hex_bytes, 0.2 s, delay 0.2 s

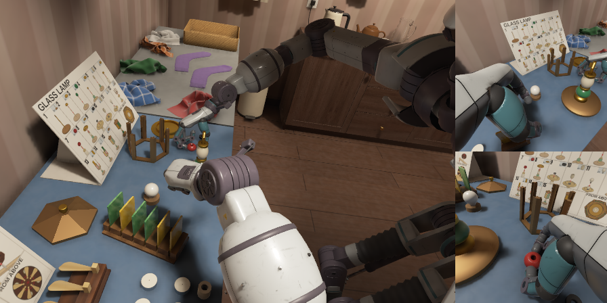R -41 728 924, 5 91 -42, -99 -2 -15, 16, tips 24 32 133, 26 83 135, 9 54 82. L -11 559 543, 16 90 40, 92 1 -39, 27, tips 22 -25 153, 22 -91 155, 9 -55 92. Base. Camera 1481, 8 61 79, 99 -14 0

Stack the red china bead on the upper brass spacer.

8B480D697800800800FE780080080080080080080080C7F7800800800800800800C51800800800800800800800800800800800800
